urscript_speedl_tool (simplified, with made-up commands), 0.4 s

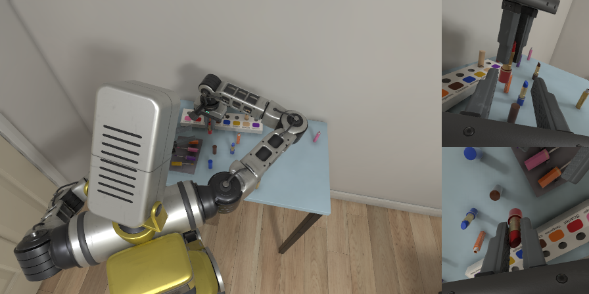R -15 844 655, 0 100 1, -89 -1 45, 14. L -89 850 618, 94 0 33, 33 -1 -94, 40. Base. Camera 999, 3 84 55, 100 -3 0

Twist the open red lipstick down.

right: speedl(in_tool([0.072, 0.050, -0.066, 0.01, 0.01, -1.87]), a=5)
right: rq_move(231)
left: speedl(in_tool([0.000, 0.000, 0.000, 0.00, 0.00, 0.00]), a=5)
left: rq_move(162)
set_base([0.000, 0.000, 0.000])
